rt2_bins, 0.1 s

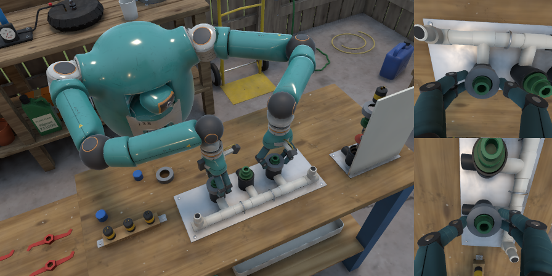R 483 93 923, 1 1 -100, 99 14 1, 50, tips 0 -33 144, 12 33 146, -12 35 146. L 485 291 923, 0 -1 -100, 0 -100 1, 50, tips 0 34 145, 12 -33 146, -12 -34 146. Base. Camera 1011 -71 1725, -65 19 -73, 37 93 -9

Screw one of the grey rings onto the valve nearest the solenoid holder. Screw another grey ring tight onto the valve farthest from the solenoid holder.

0 128 128 128 128 128 85 184 128 128 128 128 128 128 128 128 128 128 128 128 128 127 86 183 128 128 128 128 128 128 128 128 128 128 128 128
